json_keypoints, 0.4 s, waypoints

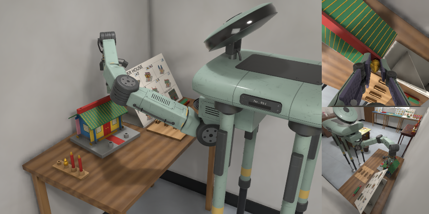R 787 -60 227, 0 0 -100, 56 -83 0, 18. Base. Camera -272 1043 893, 51 -73 -45, -82 -57 -1
{"arm": {"points": [787.6, -60.6, 347.4, 776.7, -44.6, 227.4, 798.1, -76.2, 227.3]}, "base": [0.0, 0.0, 0.000]}

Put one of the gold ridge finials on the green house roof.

{"arm": {"points": [787.7, -60.2, 338.8, 777.9, -45.8, 218.8, 797.2, -74.3, 218.7]}, "base": [-0.1, 0.0, 0.000]}
